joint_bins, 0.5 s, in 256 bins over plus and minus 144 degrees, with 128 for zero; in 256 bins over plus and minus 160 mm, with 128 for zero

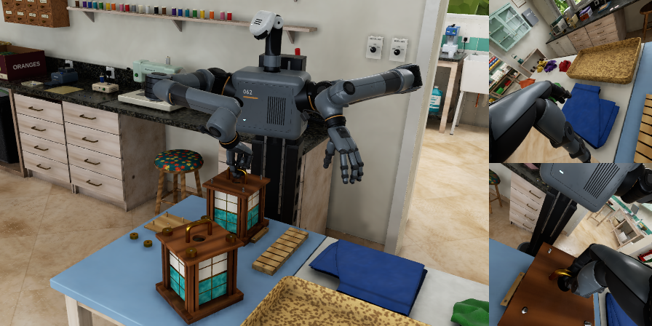R joints 87 44 -75 101 129 -85 -83, 434 2 211, 3 -5 -100, -91 41 -5, 0, tips 16 45 121, 24 53 125, 6 49 122, -14 43 56. L joints 48 110 -37 127 -104 81 -96, 451 336 281, 0 -1 -100, -71 -70 1, 96, tips 17 13 122, 29 -106 123, 6 -107 125, -18 -107 121. Torso joints 667. Base. Camera 1789 485 824, -88 -30 -37, -33 94 3

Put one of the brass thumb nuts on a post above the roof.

128 128 128 128 128 128 128 2 127 114 132 129 140 129 128 137 130 128 127 130 128 128 128 128 128 128 128 255 128 128 128 128 128 128 128 128 128 128 128 128 128 128 128 128
